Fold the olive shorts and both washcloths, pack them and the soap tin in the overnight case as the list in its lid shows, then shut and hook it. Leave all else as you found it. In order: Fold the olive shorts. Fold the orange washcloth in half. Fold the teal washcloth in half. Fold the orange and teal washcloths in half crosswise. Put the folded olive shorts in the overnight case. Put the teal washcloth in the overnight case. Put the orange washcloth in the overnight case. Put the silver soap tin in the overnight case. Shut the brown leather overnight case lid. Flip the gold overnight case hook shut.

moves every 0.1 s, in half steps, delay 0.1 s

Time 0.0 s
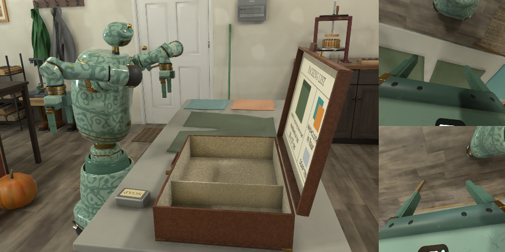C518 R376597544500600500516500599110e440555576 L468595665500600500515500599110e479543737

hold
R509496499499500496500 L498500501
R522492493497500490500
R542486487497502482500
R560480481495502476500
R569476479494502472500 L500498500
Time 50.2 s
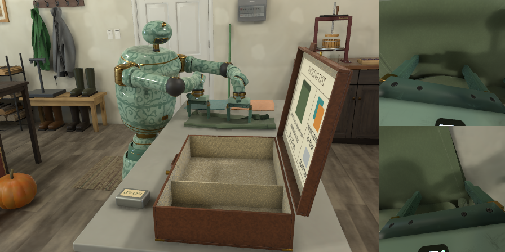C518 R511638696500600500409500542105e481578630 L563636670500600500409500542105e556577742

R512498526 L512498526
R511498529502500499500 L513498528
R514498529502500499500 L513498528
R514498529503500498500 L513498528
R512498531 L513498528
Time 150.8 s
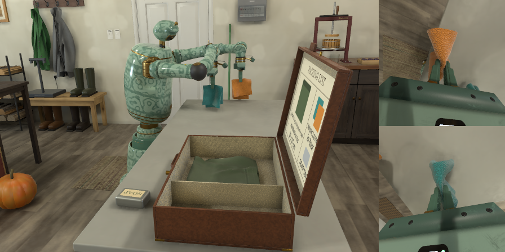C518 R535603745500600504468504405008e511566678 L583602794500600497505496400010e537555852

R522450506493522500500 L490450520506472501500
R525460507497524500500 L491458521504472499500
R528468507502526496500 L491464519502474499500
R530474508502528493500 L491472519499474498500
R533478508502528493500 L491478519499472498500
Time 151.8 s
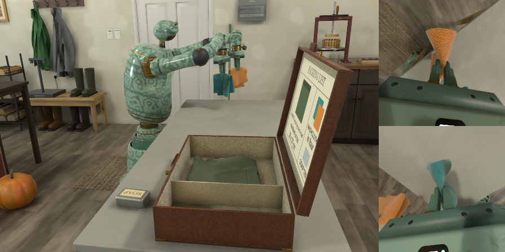C518 R552587750508600502427507432008e513550687 L579586805505600497553495415010e533548862

R533482508502528493500 L493480520498472497500
R533482508502528493500 L493480520498472497500
R531482509504528492500 L494480519498472497500
R533480508504528492500 L494480519498472497500
R533480508502528493500 L493480520496474498500
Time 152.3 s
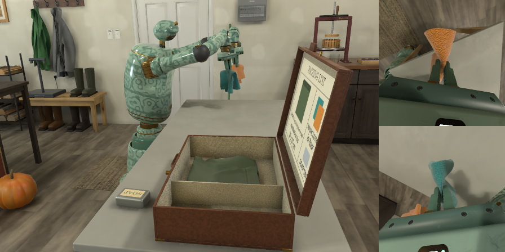C518 R562583752514599502412514454008e514546693 L577581810509600496573491433010e530547868

R534480510502530493500 L493482520496474498500
R533482511504530495500 L493482520498472497500
R533480508504528495500 L493480520498472497500
R533482508502528493500 L493480520498472497500
R533482508502528493500 L493480520498472497500
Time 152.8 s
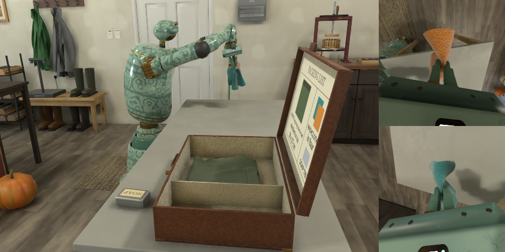C518 R571578754519598500404518479008e516542701 L575577816513599496588487454010e528546873

R533480508504528492500 L494480522498472497500
R533480508504528492500 L493480520498472497500
R533482508502528493500 L493480520498474497500
R530482508502526493500 L494482519498476497500
R526484506501522494500 L495484516497478500500
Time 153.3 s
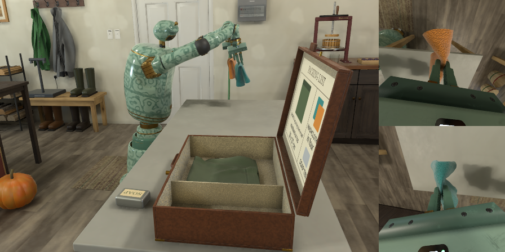C518 R581573757524597497403524505008e516539711 L574572822516599497596483477009e525544877

R520488503502518496500 L494488512497484500500
R512492503502512496500 L496492508499488498500
R504494502500506497500
hold
hold
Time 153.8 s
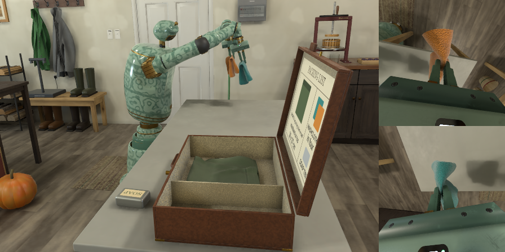C518 R584571757526597496404526514008e516538715 L573570824517599497597483486009e524544878

hold
hold
hold
hold
hold
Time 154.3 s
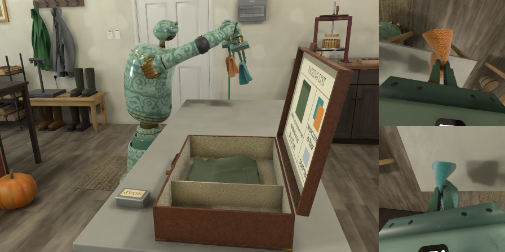C518 R584571757526597496404526514008e516538715 L573570824517599497597483486009e524544878

hold
hold
hold
hold
hold
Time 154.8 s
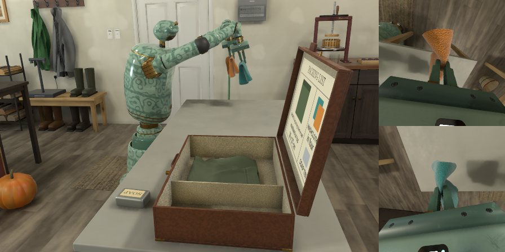C518 R584571757526597496404526514008e516538715 L573570823517599497597483486009e524544878

hold
hold
hold
B500498500
B500494500
L499496498 B500489500
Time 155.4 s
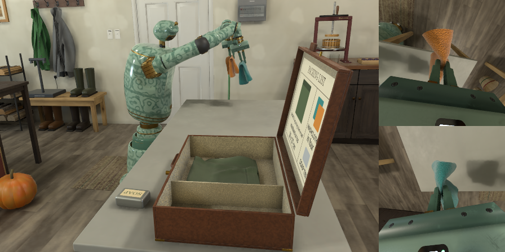C518 R584571757526597496404526513008e516538714 L573570823517599497597483486009e524544877

B500485500
B499481500
B499476500
B500472500
L498498497 B500468500
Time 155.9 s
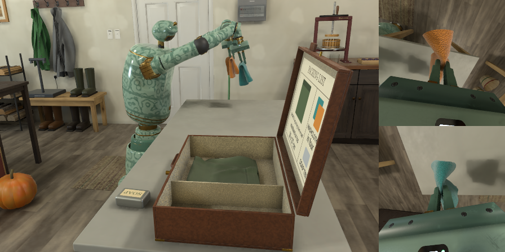C518 R582571747526597496404526513008e514538702 L572570813517598497597483486009e522544866

B499465499
B499461500
B499457500
B499453500
B499450499
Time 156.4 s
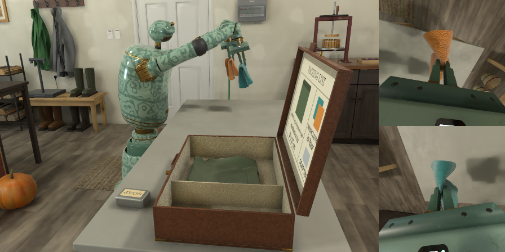C518 R579571725526597496404526514008e511538681 L568570792517598497597483486009e518544844

B499446499
R499498498 B499444500
B499441500
B499438500
B499436500
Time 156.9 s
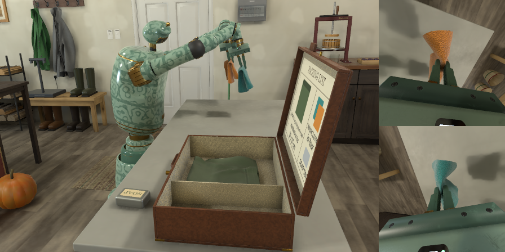C518 R574571695526597496404526514008e506538650 L563570762517599497597483485009e514544813

B498434499
B498432499
B499430499
B499429500
B498428500
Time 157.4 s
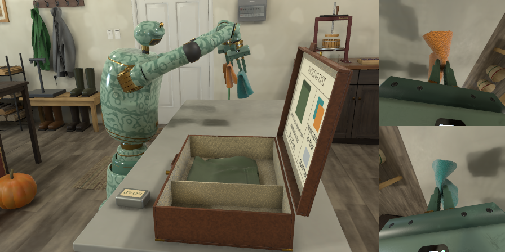C518 R568571658526597496404526514008e499538612 L557570725517598497597483485009e508544776

B498427499
B499425499
B499425500
B498425500
B498426499
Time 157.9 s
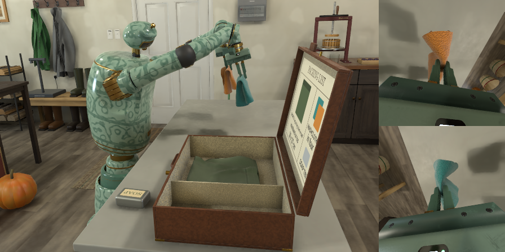C518 R561571618526597496404526514008e492538572 L551570684517599497597483485009e501544735

B499425499
B499426500
B499426500
B498428499
B498430500
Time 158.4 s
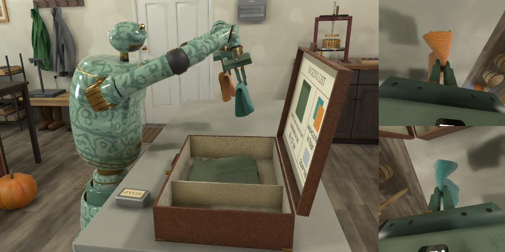C518 R554571577526597496404526514008e485538532 L544570644517599497597483485009e494544695

B499431500
B499432499
B499434499
B499437500
B498439500
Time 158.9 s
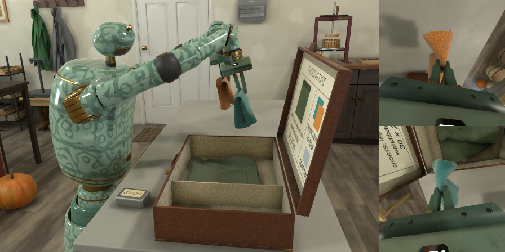C518 R548571540526597496405526515008e479538496 L538570607517599497597483485009e488544659

B498442499
B499445499
B499447500
B499451500
B499454500
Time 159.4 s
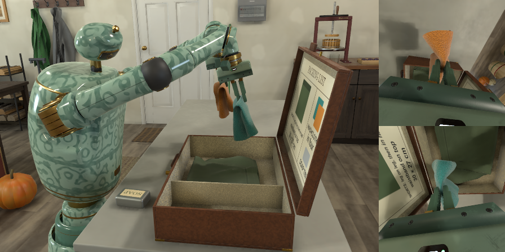C518 R542571510526597496405526515008e474538467 L533570577517599497597483485009e483544630

B499458500
B499462500
B500465499
B500469499
B499473500
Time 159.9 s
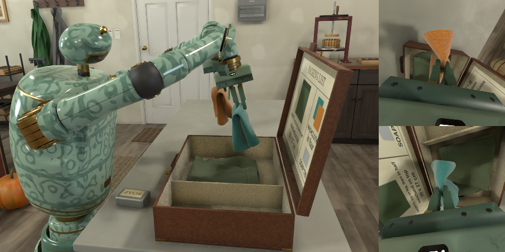C518 R539571489526597496405526515008e470538446 L529570556517598497597483484009e480544610

B499477500
B500482500
B500487500
B500490500
B500494500
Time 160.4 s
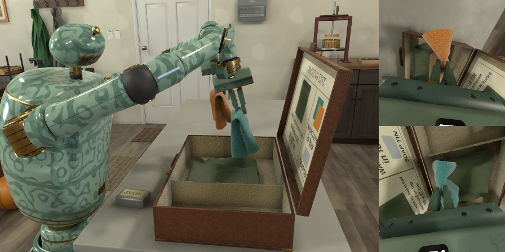C518 R537571479526597496405526515008e469538437 L527570546517599497597483484009e479544601

hold
hold
B500499500
B500498500
B500497500
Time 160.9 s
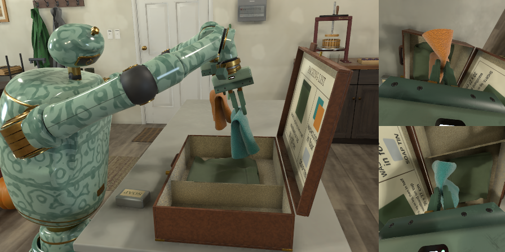C518 R537571478526597495405526515008e469538436 L527570545517599497597483484009e478544600

B500495500
B500494500
B500494500
B500494500
B500493500
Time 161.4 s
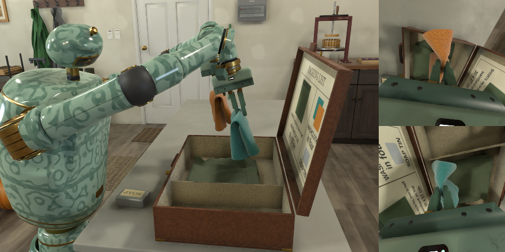C518 R536571475526597495405526515008e468538433 L527570541517599497597483484009e478544597

B500492500
B499491500
B499490500
B500490500
B500490500
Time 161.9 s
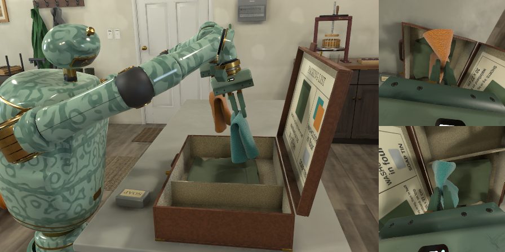C518 R535571470526597495405526515008e467538429 L526570537517598497597483484009e477544592

R500500500 B500490500
B500489500
B500489500
B500489500
B500489500
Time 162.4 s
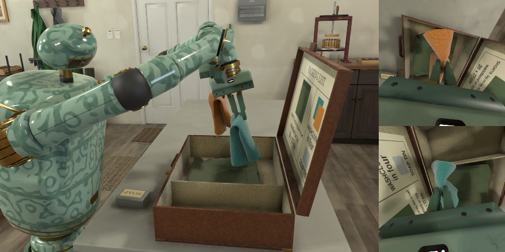C518 R534571464526597495405526515008e466538423 L525570531517598497597483484009e476544586

B500490500
B499490500
B499490500
B500490500
B500491499
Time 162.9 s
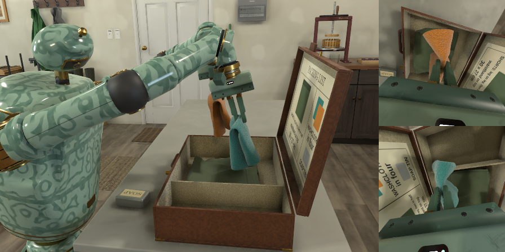C518 R533571459526597495405526515008e465538417 L524570526517598497597483484009e475544580

B500491500
B500492500
B500493500
B500493500
B500493500
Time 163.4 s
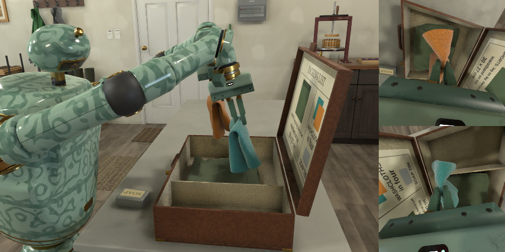C518 R533571455526597495405526515008e465538413 L523570521517599497597483484009e474544576

B500494500
B500496500
B500497500
B500497500
hold
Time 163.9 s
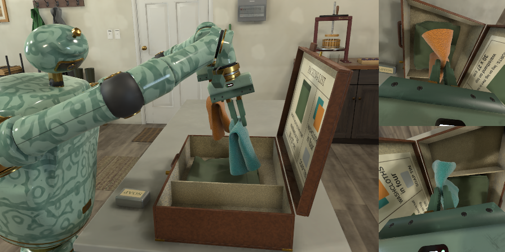C518 R532571452526597495405526515008e464538411 L523570519517599497597483484009e474544574

hold
hold
hold
hold
hold
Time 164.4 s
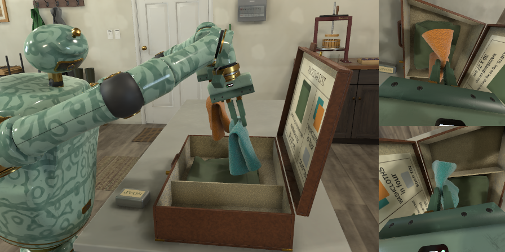C518 R532571452526597495405526515008e464538411 L523570518517599497597483484009e474544574

hold
hold
hold
hold
hold
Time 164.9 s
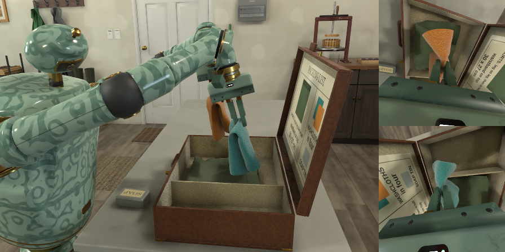C518 R532571452526597495405526515008e464538411 L523570518517599497597483484009e474544574

hold
hold
hold
hold
hold
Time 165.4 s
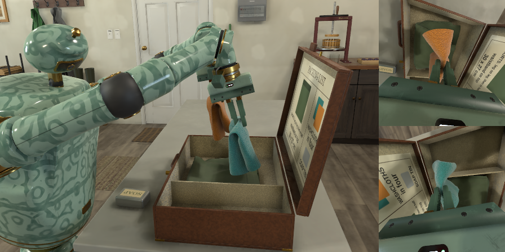C518 R532571452526597495405526515008e464538411 L523570518517599497597483484009e474544574

hold
hold
hold
hold
hold
